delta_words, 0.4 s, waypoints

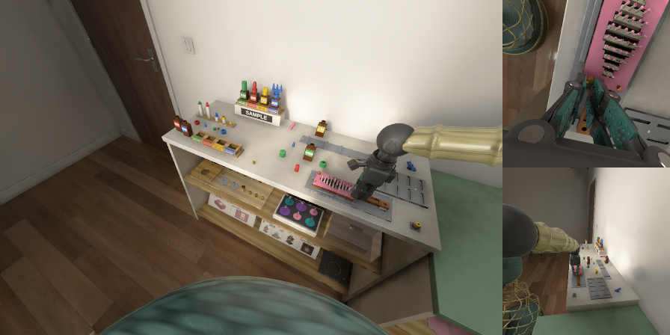R 383 539 408, 0 100 1, 48 -1 88, 12. Base. Head 10 45. Camera 592, 0 71 70, 100 0 0

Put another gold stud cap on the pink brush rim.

R down 4 close 12 B500500500
